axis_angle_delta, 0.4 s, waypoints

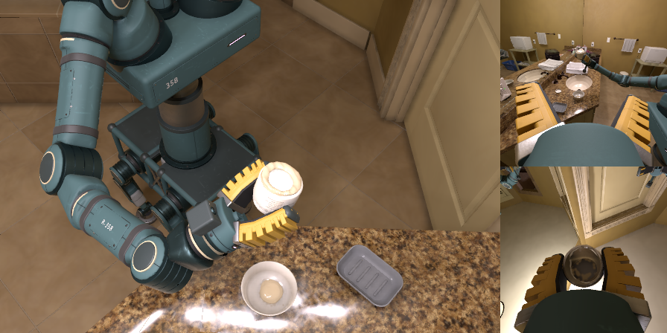R 653 -302 390, 38 75 54, -89 46 -1, 49. L 540 195 471, 18 -98 -7, -98 -18 -11, 87. Camera 834 -550 890, -39 42 -82, 72 70 2

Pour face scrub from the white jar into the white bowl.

right position: 0.0 0.1 -8.6; rotation: 0.46 0.37 -0.81 0.4; gripper: 4.0
left position: 0.1 0.0 0.0; rotation: -0.10 0.96 0.26 0.1; gripper: 8.7
